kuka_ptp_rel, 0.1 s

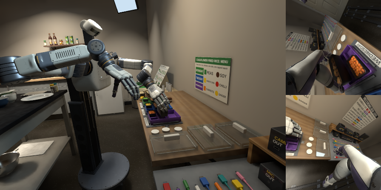R joints 63 97 -49 126 -104 71 -136, 440 -420 231, 0 0 -100, 98 -18 0, 96, tips 15 -12 123, 21 106 124, 4 106 125, -13 107 122, -28 104 102. L joints 82 2 -96 87 42 -56 21, 565 -171 87, 47 15 -87, -34 94 -2, 96, tips 15 14 122, 21 -111 122, 4 -109 124, -13 -103 122, -28 -102 104. Torso joints 688. Base. Camera 667 -1004 400, -24 93 -27, 97 23 -7

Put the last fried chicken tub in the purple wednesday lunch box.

R: PTP_REL {A1 0.02, A2 -0.09, A3 0.06, A4 0.02, A5 -0.04, A6 0.13, A7 0.06}
L: PTP_REL {A1 -0.42, A2 0.18, A3 -0.11, A4 0.00, A5 -0.22, A6 0.50, A7 -0.06}
L: GRIP(94.4)
